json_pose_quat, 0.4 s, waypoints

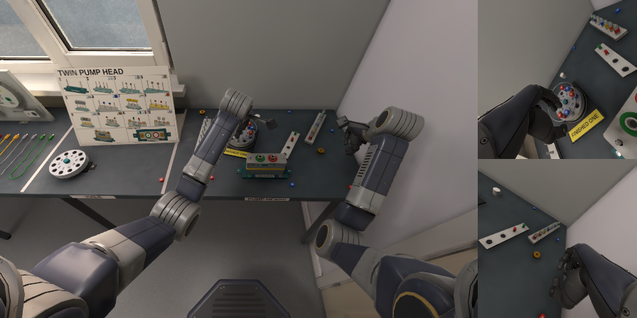R 550 -363 128, -1 1 -100, 97 -24 -1, 5, tips 17 32 107, 18 62 108, 6 43 74, -9 40 66, -21 39 59. L 635 -4 128, 9 20 -97, -94 33 -2, 34, tips 15 -22 124, 24 -71 125, 7 -71 125, -9 -40 66, -21 -39 59. Base. Head 0 52. Camera 109 -1 636, 61 0 -79, 0 -100 0
{"right": {"position": [0.550, -0.363, 0.128], "rotation": [0.007, -0.788, -0.616, 0.004], "gripper": 0.005, "thumb": [0.017, 0.032, 0.107], "index": [0.018, 0.062, 0.108], "middle": [0.006, 0.043, 0.074], "ring": [-0.009, 0.040, 0.066], "little": [-0.021, 0.039, 0.059]}, "left": {"position": [0.635, -0.004, 0.128], "rotation": [0.098, -0.577, 0.809, 0.055], "gripper": 0.034, "thumb": [0.015, -0.022, 0.124], "index": [0.024, -0.071, 0.125], "middle": [0.007, -0.071, 0.125], "ring": [-0.009, -0.040, 0.066], "little": [-0.021, -0.039, 0.059]}, "base": [0.000, 0.000, 0.000], "head": [0.001, 0.907]}

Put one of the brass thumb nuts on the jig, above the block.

{"right": {"position": [0.548, -0.364, 0.129], "rotation": [0.006, -0.788, -0.616, 0.003], "thumb": [0.017, 0.033, 0.106], "little": [-0.021, 0.039, 0.060]}, "left": {"position": [0.634, -0.005, 0.130], "rotation": [0.099, -0.577, 0.809, 0.055], "index": [0.023, -0.071, 0.125], "middle": [0.007, -0.072, 0.125], "ring": [-0.010, -0.040, 0.065]}, "base": [0.018, 0.009, 0.000]}
